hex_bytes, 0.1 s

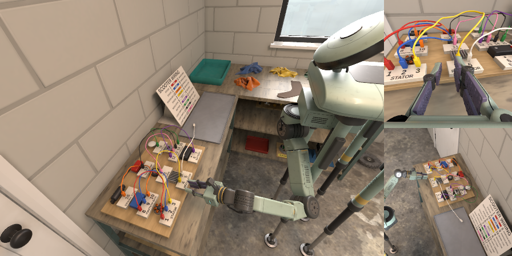R -43 727 454, -82 34 46, 49 -1 87, 24. Base. Camera 812, -3 64 76, 100 5 0

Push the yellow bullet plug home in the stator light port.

7FD7108208487E57EACBD800800800
